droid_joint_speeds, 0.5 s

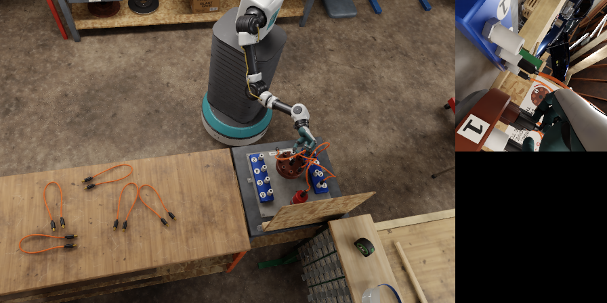R joints 38 25 76 -38 -49 -28, 614 -573 998, 8 -98 -17, 100 8 0, 12, tips 17 28 107, 17 66 108, 7 43 76, -10 40 67, -22 40 59. Torso joints 275. Base. Camera 606 -1418 2387, -18 42 -89, 82 56 10

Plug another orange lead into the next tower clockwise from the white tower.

[0.00, 0.00, 0.00, 0.00, 0.00, 0.00, 0.87, 0.000, 0.000, 0.000, 0.000, 0.000, 0.000, 0.000, 0.000, 0.000, 0.000, 0.000, 0.000, 0.000, 0.000, 0.000, 0.000, 0.000, 0.000, 0.000]
